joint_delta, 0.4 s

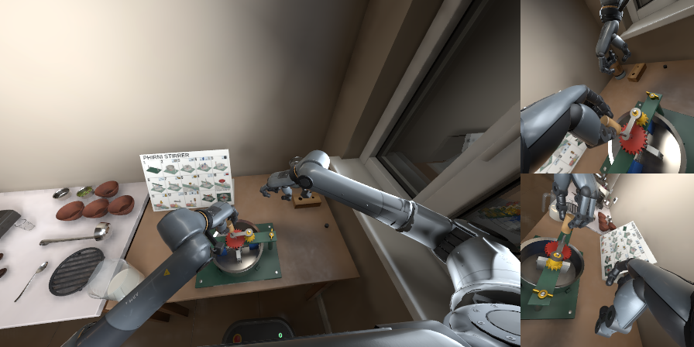R joints 33 54 -46 113 68 -56 -13, 529 -97 248, 0 1 -100, 42 91 1, 24, tips 17 18 108, 26 74 109, 6 44 75, -13 40 66. L joints -4 37 -39 139 10 -71 28, 415 78 260, 6 -7 -100, -88 47 -8, 15, tips 17 -33 123, 25 -64 124, 6 -65 124, -14 -43 56. Torso joints 802. Base. Head -4 46. Camera 131 -6 798, 69 -5 -72, -7 -100 0

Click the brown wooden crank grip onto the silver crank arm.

R500500500500500500500500t500500500i500501500m500500500r500500499 L463509520492517568489485t502481494i499509497m500510496r500500500 B500500500
